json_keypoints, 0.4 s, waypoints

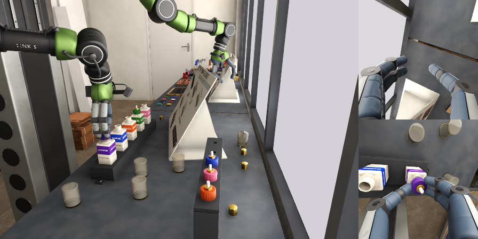R 215 -115 129, 4 -22 -98, 20 -95 22, 20, tips 0 -19 144, 12 19 146, -12 18 146. L 554 559 180, 34 -1 -94, -93 -17 -34, 40, tips 0 29 146, 12 -28 147, -12 -28 147. Base. Camera 550 -711 377, -18 93 -32, 98 18 -2
{"right": {"points": [210.5, -88.6, 245.6, 211.4, -95.7, 124.2, 219.4, -133.5, 132.9], "thumb": [0.0, -18.5, 144.4], "index": [11.5, 18.6, 146.1], "middle": [-11.5, 17.8, 145.8]}, "left": {"points": [512.3, 559.5, 292.9, 525.8, 553.5, 170.2, 581.3, 563.6, 190.3], "thumb": [0.0, 28.9, 145.5], "index": [11.5, -28.3, 146.8], "middle": [-11.5, -27.9, 146.7]}, "base": [0.0, 0.0, 0.000]}

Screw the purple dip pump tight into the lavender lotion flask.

{"right": {"points": [232.2, -94.9, 245.6, 224.5, -104.9, 125.6, 209.5, -123.8, 130.7], "thumb": [0.0, -7.3, 140.1], "index": [11.5, 7.8, 142.5], "middle": [-11.5, 8.6, 143.0]}, "left": {"points": [512.3, 559.5, 292.9, 525.6, 553.5, 170.0, 581.4, 563.6, 190.3], "thumb": [0.0, 29.2, 145.3], "index": [11.5, -28.5, 147.1], "middle": [-11.5, -28.2, 147.2]}, "base": [0.1, 0.0, 0.000]}
